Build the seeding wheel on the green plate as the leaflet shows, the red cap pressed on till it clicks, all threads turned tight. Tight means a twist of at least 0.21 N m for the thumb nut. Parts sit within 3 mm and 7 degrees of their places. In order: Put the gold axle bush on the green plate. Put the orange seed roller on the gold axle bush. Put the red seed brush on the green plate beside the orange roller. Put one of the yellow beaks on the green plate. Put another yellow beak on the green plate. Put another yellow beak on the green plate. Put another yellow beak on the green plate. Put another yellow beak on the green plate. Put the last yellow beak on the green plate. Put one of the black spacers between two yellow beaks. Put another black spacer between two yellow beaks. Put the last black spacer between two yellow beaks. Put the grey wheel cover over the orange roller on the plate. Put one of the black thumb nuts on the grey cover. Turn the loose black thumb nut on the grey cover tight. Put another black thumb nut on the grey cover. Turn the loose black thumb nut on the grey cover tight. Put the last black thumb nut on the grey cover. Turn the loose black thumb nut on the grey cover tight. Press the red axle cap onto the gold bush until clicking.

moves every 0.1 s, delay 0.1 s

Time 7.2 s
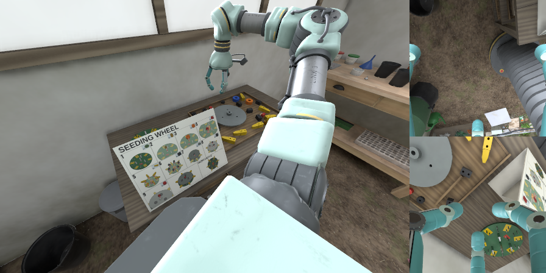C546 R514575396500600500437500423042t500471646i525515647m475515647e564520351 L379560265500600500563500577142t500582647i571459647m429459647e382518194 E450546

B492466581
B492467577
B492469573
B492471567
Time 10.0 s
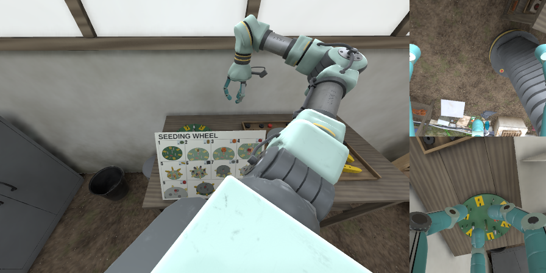C546 R535584387500600500430500429030t500477647i520512647m480512647e589536340 L379560265500600500563500577142t500582647i571459647m429459647e379518196 E450546

R533513483500504500500e521479473
R539516481500505500500e521475469 L500499498
R552521476500507500500e526475460
R564526470500509500500e531480452
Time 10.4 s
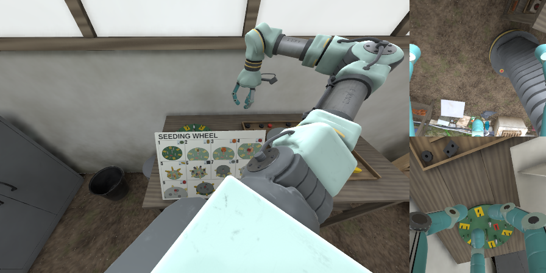C546 R546589382500600500426500432031t500477647i520512646m480512647e597528330 L379560265500600500563500577142t500582647i571459647m429459647e379518196 E450546

R573529466500510500500e533487447
R576530464500510500500e531493447
R577531464499511500500e528498449
R576531464499511500500e524501452
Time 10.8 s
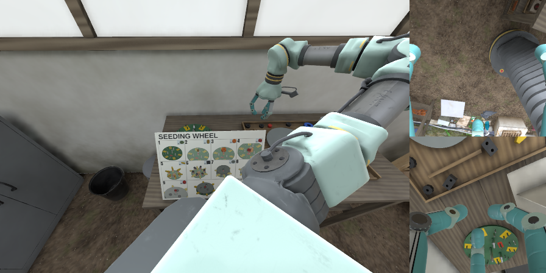C546 R569598373500600501420500440031t500477647i520512646m480512647e608525312 L379560265500600500563500577142t500582647i571459647m429459647e379518196 E450546

R576532464499510500500e521504454
R576532464500510499500e519507456
R576531464500510499500e517510458
R576531464500510499500
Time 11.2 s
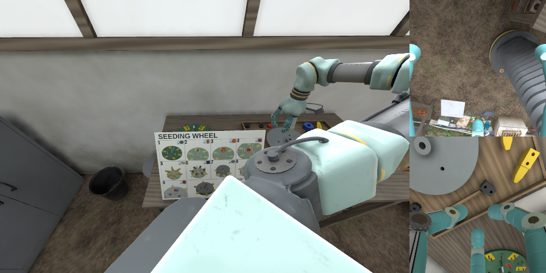C546 R593609363499600500414500450031t500477647i520512646m480512647e614527298 L379560265500600500563500577142t500582647i571459647m429459647e379518197 E450546

R576531464500510499500
R576531465500510500500
R576531465500510500500e511523473
R576531465500510499500
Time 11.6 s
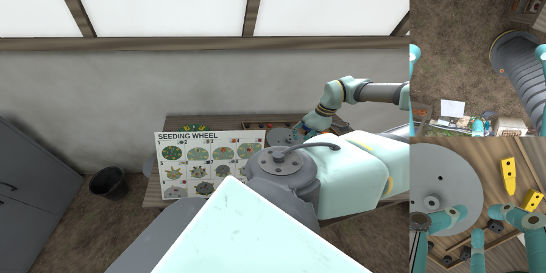C546 R617619353499600500408499460031t500477647i520512646m480512647e618532287 L379560265500600500563500577142t500582647i571459647m429459647e379518197 E450546

R575531464500510499500
R575531464500510499500
R574530465500510499500
R569528468500509499500e505536496
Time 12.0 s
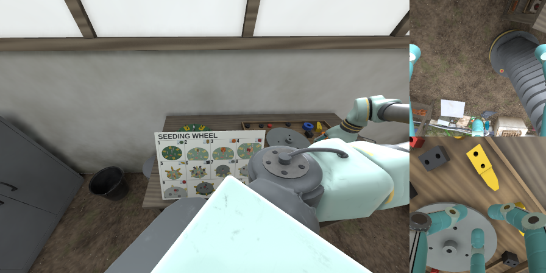C546 R641630342499600500405499470031t500477647i520512646m480512647e621541282 L378560265500600500563500577142t500582647i571459647m429459647e379518197 E450546

R559524473500508499500
R544517479
R526509487500503499500
hold
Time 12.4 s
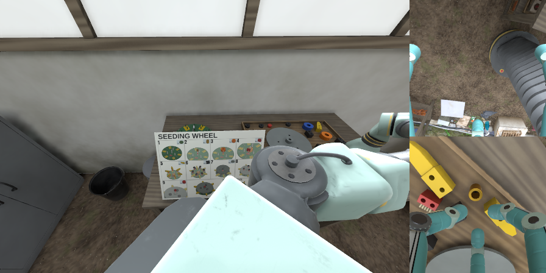C546 R659637335500600500402500478031t500477647i520512646m480512647e622550282 L378560265500600500563500577142t500582647i571459647m429459647e379518197 E450546

R503500497
hold
hold
hold
